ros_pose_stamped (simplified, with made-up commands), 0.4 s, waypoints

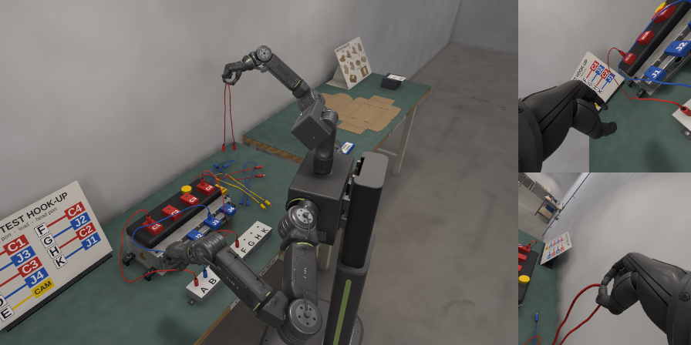R 555 -325 492, 36 37 -86, 60 61 51, 0, tips 14 32 91, 16 43 92, 6 38 53, -9 36 47, -18 35 43. L 380 428 236, 30 11 -95, -92 29 -26, 14, tips 12 -21 104, 13 -59 105, 5 -36 62, -8 -34 56, -18 -33 50. Base. Camera -135 1075 1137, 29 -76 -58, -93 -36 1
right_pose: {position: {x: 0.5548, y: -0.3246, z: 0.4921}, orientation: {x: 0.366, y: 0.892, z: 0.247, w: 0.100}}
right_gripper: {position: 0.0000}
right_thumb: {thumb_x: 0.0144, thumb_y: 0.0323, thumb_z: 0.0911}
right_index: {index_x: 0.0159, index_y: 0.0435, index_z: 0.0918}
right_middle: {middle_x: 0.0059, middle_y: 0.0375, middle_z: 0.0525}
right_ring: {ring_x: -0.0088, ring_y: 0.0357, ring_z: 0.0469}
right_little: {little_x: -0.0182, little_y: 0.0348, little_z: 0.0428}
left_pose: {position: {x: 0.3804, y: 0.4279, z: 0.2359}, orientation: {x: -0.593, y: 0.789, z: -0.045, w: 0.156}}
left_gripper: {position: 0.0144}
left_thumb: {thumb_x: 0.0125, thumb_y: -0.0206, thumb_z: 0.1040}
left_index: {index_x: 0.0125, index_y: -0.0589, index_z: 0.1053}
left_middle: {middle_x: 0.0054, middle_y: -0.0362, middle_z: 0.0621}
left_ring: {ring_x: -0.0083, ring_y: -0.0335, ring_z: 0.0558}
left_little: {little_x: -0.0181, little_y: -0.0330, little_z: 0.0498}
base: {forward: 0.0000, left: 0.0000, turn_left: 0.000}

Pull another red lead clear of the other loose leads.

right_pose: {position: {x: 0.5547, y: -0.3246, z: 0.4922}, orientation: {x: 0.365, y: 0.892, z: 0.246, w: 0.101}}
right_gripper: {position: 0.0005}
right_thumb: {thumb_x: 0.0164, thumb_y: 0.0460, thumb_z: 0.0829}
right_index: {index_x: 0.0189, index_y: 0.0315, index_z: 0.0828}
right_middle: {middle_x: 0.0059, middle_y: 0.0375, middle_z: 0.0524}
right_ring: {ring_x: -0.0090, ring_y: 0.0359, ring_z: 0.0465}
right_little: {little_x: -0.0176, little_y: 0.0340, little_z: 0.0435}
left_thumb: {thumb_x: 0.0118, thumb_y: -0.0202, thumb_z: 0.1040}
left_index: {index_x: 0.0128, index_y: -0.0591, index_z: 0.1053}
left_middle: {middle_x: 0.0054, middle_y: -0.0364, middle_z: 0.0620}
left_ring: {ring_x: -0.0083, ring_y: -0.0334, ring_z: 0.0558}
left_little: {little_x: -0.0181, little_y: -0.0331, little_z: 0.0493}
base: {forward: 0.0000, left: -0.0001, turn_left: 0.000}
